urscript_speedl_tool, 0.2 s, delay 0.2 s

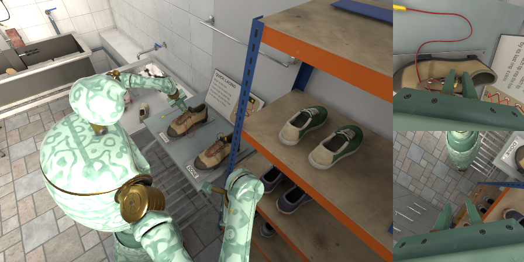R 75 687 246, -17 99 2, 14 0 99, 34. L -96 867 970, 36 92 13, 83 -38 40, 18. Base. Camera 974, -1 74 67, 100 2 0

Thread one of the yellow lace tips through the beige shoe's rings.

speedl(in_tool([0.000, 0.000, 0.000, 0.00, 0.00, 0.00]), a=5) # right
rq_move(176) # right
speedl(in_tool([0.004, 0.001, 0.004, 0.00, 0.00, 0.00]), a=5) # left
rq_move(255) # left
set_base([0.000, 0.000, 0.00])
